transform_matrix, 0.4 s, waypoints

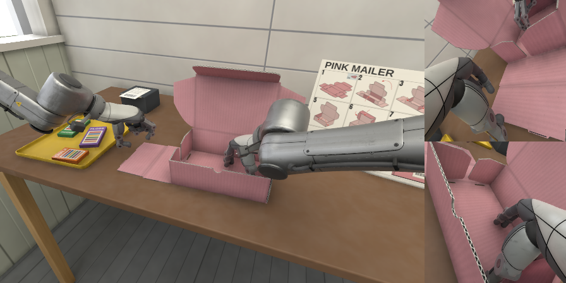R 597 -132 16, 2 0 -100, 69 72 2, 102, tips 9 -7 133, 26 109 135, 7 114 134, -11 43 72. L 585 180 42, 25 -4 -97, -73 65 -22, 26, tips 15 -21 122, 17 -80 123, 7 -47 80, -11 -44 71. Base. Camera 122 -235 411, 79 31 -52, 38 -92 3
right matrix: -0.723 0.691 0.020 0.597 0.691 0.723 0.003 -0.132 -0.013 0.016 -1.000 0.016; gripper: 0.102; thumb: 0.009 -0.007 0.133; index: 0.026 0.109 0.135; middle: 0.007 0.114 0.134; ring: -0.011 0.043 0.072
left matrix: -0.636 -0.729 0.253 0.585 -0.760 0.648 -0.040 0.180 -0.135 -0.218 -0.967 0.042; gripper: 0.026; thumb: 0.015 -0.021 0.122; index: 0.017 -0.080 0.123; middle: 0.007 -0.047 0.080; ring: -0.011 -0.044 0.071
base: 0.000 0.000 0.000

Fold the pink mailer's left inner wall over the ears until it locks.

right matrix: -0.723 0.691 0.000 0.595 0.691 0.723 0.000 -0.132 0.000 0.000 -1.000 0.000; gripper: 0.087; thumb: 0.010 0.000 0.135; index: 0.026 0.109 0.136; middle: 0.007 0.120 0.136
left matrix: -0.632 -0.733 0.253 0.585 -0.763 0.645 -0.040 0.192 -0.134 -0.218 -0.967 0.009; gripper: 0.027; index: 0.016 -0.079 0.123
